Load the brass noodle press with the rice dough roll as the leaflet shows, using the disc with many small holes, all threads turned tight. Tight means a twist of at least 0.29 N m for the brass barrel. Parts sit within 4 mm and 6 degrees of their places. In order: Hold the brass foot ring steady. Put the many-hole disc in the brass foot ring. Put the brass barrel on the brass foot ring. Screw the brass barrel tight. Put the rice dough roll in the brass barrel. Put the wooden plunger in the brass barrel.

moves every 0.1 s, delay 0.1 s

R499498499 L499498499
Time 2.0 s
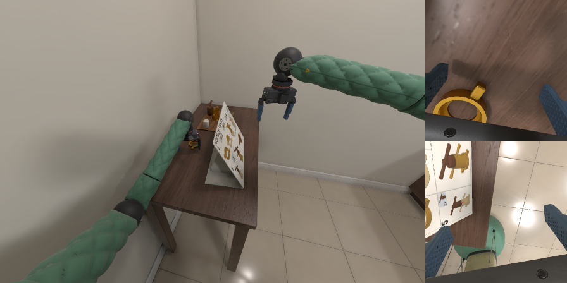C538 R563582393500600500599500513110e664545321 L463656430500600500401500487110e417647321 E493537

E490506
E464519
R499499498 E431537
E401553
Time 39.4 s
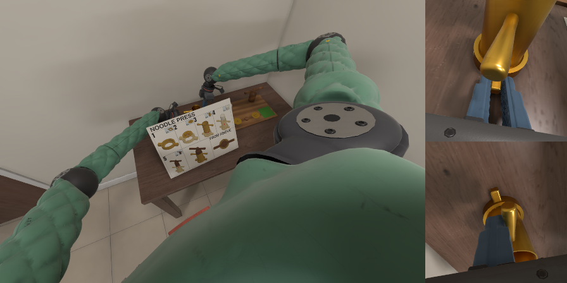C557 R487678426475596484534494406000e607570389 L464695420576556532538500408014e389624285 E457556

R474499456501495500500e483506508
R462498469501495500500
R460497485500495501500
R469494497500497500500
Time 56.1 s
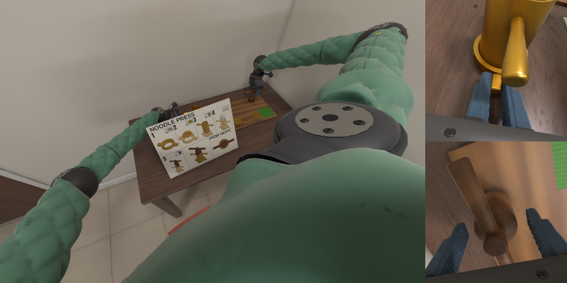C557 R570682467500600500529500404070e629559375 L463695420576556532539500408014e389624285 E457556

hold
R499497499500500500470
hold
hold
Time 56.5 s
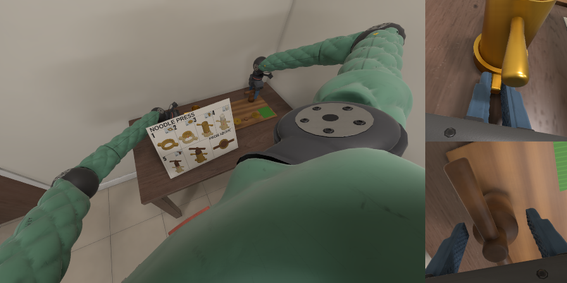C557 R570682468500600500529500404069e628559375 L463695420576556532539500408014e389624285 E457556

hold
hold
hold
R500498498500500500492
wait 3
R497484497
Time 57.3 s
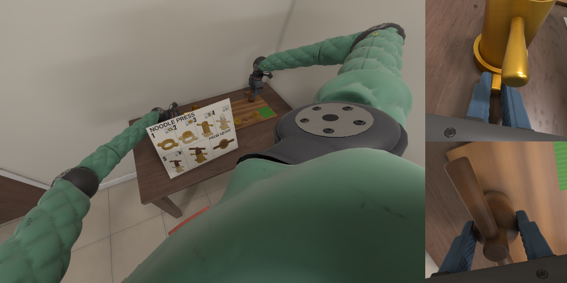C557 R570682468500600500529500404047e629559375 L463695420576556532539500408014e389624285 E457556

R492471495
R477468488
R462475481
R452480478
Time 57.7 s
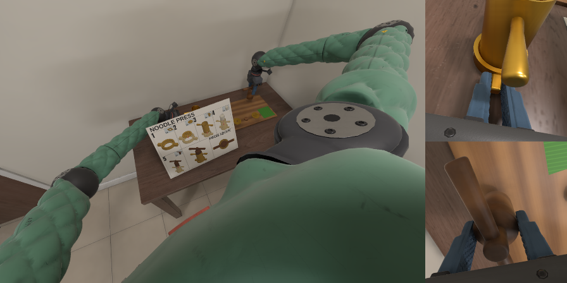C557 R561671463500600500529500404047e631556374 L463695420576556532539500408014e389624285 E457556

R450484477500501500500
R451486477
R451486476
R452485477
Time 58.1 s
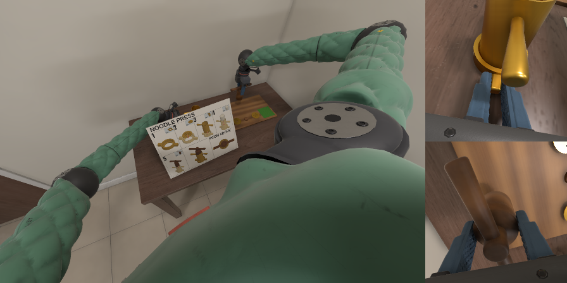C557 R541666454500600500528500404047e627558377 L463695420576556532539500408014e389624285 E457556

R450485476500501500500
R450485476e476508518
R450486476e474506519
R451485477
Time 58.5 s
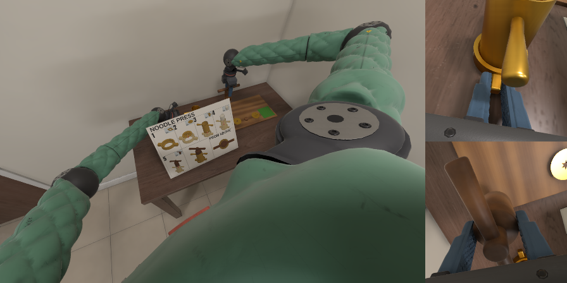C557 R519660445500600500528500404047e621559382 L463695420576556532539500408014e389624285 E457556

R451486477500501500500
R451485477
R451486477
R450486476
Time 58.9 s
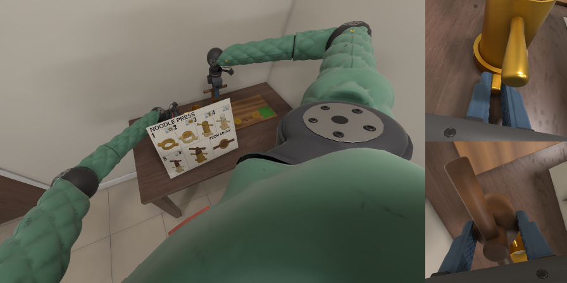C557 R496654434500600500527500404047e611562388 L463695420576556532539500408014e389624285 E457556

R450485476
R453486477500501500500e464505518
R454489478
R468500484
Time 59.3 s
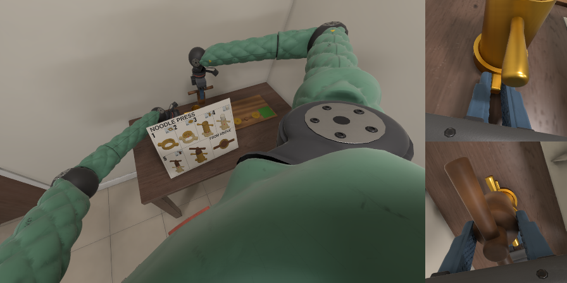C557 R478650426501600500526500403047e597564395 L464695420576556532539500408014e390624285 E457556

R483510491
R495509496
hold
hold
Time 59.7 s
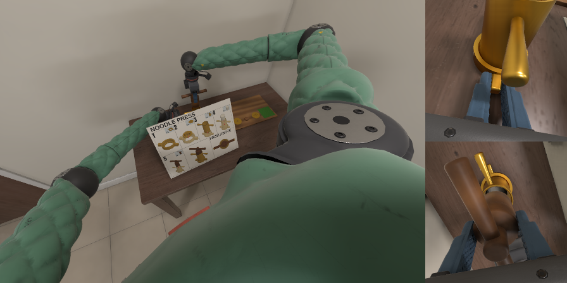C557 R474654424500600500526500403047e594566397 L464695420576556532539500408014e390624285 E457556

hold
R499506498
R499515497500501501500
R499520497
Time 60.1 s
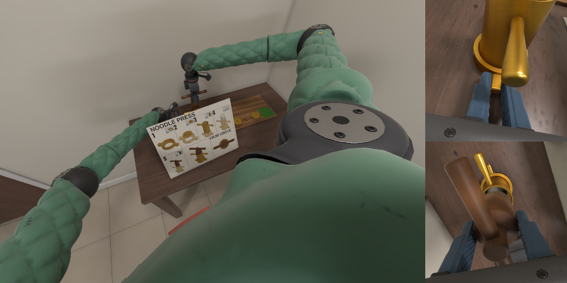C557 R474658424500600500525500403047e593567397 L464695420576556532539500408014e390624285 E457556

R500517499
R500517499
R500517498
R500515498
